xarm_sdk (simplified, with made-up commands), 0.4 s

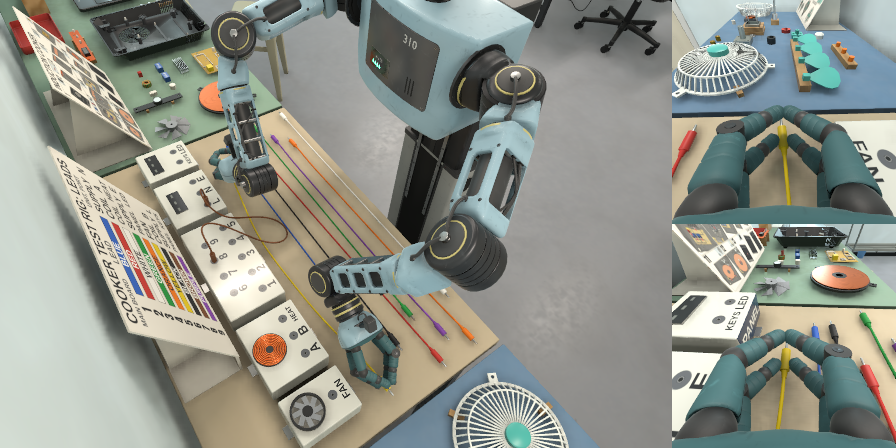R 415 -287 53, 7 -90 -43, -100 -8 0, 0, tips 19 -5 130, 19 7 131, -19 13 131, -19 -11 131. L 405 409 54, 3 90 -43, 100 -3 0, 0, tips 18 5 131, 19 -7 131, -19 -13 132, -19 11 132. Base. Camera 664 572 912, -36 -48 -80, -83 55 4
right.set_servo_cartesian([415.4, -286.8, 53.3, -179.7, -64.5, -85.7])
right.set_gripper_position(0)
right.move_thumb(18.6, -5.2, 130.5)
right.move_index(18.6, 7.3, 130.6)
right.move_middle(-18.6, 12.8, 131.4)
right.move_ring(-18.6, -10.6, 131.2)
left.set_servo_cartesian([404.9, 409.1, 53.9, 179.7, -64.8, 88.7])
left.set_gripper_position(0)
left.move_thumb(18.5, 5.3, 130.9)
left.move_index(18.6, -7.2, 130.7)
left.move_middle(-18.6, -12.5, 131.6)
left.move_ring(-18.6, 10.9, 131.6)
base.move(0.0, 0.0, 0.0)

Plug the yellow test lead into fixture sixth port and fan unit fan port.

right.set_servo_cartesian([415.9, -285.6, 65.7, -179.9, -64.7, -85.7])
right.move_thumb(18.6, -2.2, 129.2)
right.move_index(18.6, 2.2, 128.5)
right.move_middle(-18.6, 3.4, 128.0)
right.move_ring(-18.6, -2.3, 128.0)
left.set_servo_cartesian([405.3, 408.6, 66.7, 180.0, -65.0, 88.4])
left.move_thumb(18.5, 2.0, 129.6)
left.move_index(18.6, -2.5, 128.6)
left.move_middle(-18.6, -4.0, 128.6)
left.move_ring(-18.6, 2.6, 128.7)
base.move(-0.1, -0.1, 0.0)
